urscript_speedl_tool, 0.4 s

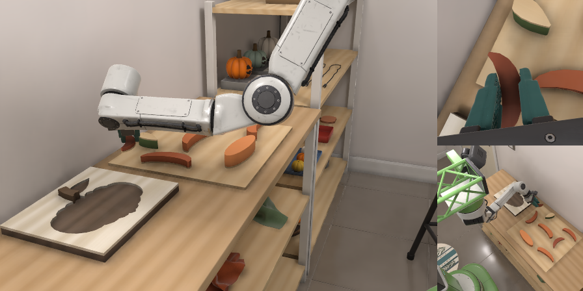R -243 448 1127, -10 78 62, 99 0 16, 24. Base. Camera 540, -1 39 92, 100 2 0

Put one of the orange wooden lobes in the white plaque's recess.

speedl(in_tool([-0.169, -0.017, -0.131, 0.76, -0.06, -0.97]), a=5)
rq_move(215)
set_base([0.000, 0.000, 0.000])
